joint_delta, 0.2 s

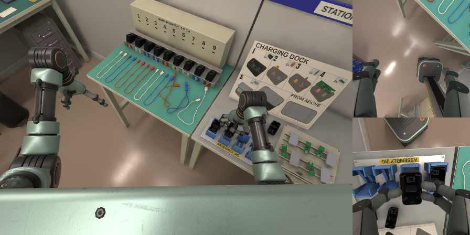R joints 6 5 90 8 -97 -56, 448 -262 906, -2 4 -100, 56 83 2, 34, tips 0 -26 129, 12 25 130, -12 25 131. L joints 21 22 93 22 -114 91, 506 360 1050, 0 0 -100, 0 -100 0, 126, tips 0 75 145, 12 -74 147, -12 -74 147. Torso joints 902. Base. Camera 119 -1 1645, 47 -1 -88, -1 -100 0

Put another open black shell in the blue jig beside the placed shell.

R499499496499507499485t500503499i500498499m500498499 B500500500
